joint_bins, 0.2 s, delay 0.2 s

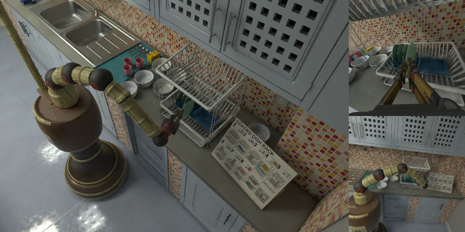R joints 76 54 8 71 71 82 53, 451 -612 194, 88 35 -32, 33 -94 -12, 3. Torso joints 266. Base. Camera -260 -1282 1424, 43 44 -79, 71 -70 0

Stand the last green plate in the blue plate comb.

122 134 126 120 132 124 133 0 128 128 128 128
